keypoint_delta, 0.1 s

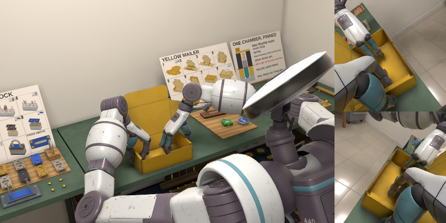R -1 941 1514, 10 99 4, -87 10 -48, 58, tips 22 19 154, 31 99 155, 6 96 155. L -181 934 1433, -22 97 -13, -86 -26 -45, 5, tips 22 -46 152, 30 -70 153, 6 -71 152. Base. Camera 1849, -2 45 89, 100 5 0

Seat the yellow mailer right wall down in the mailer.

R493505509498499501507501506t498503499i499503500m500500500 L498501508502501504494499500t503475490i500509497m500507498 B500500500
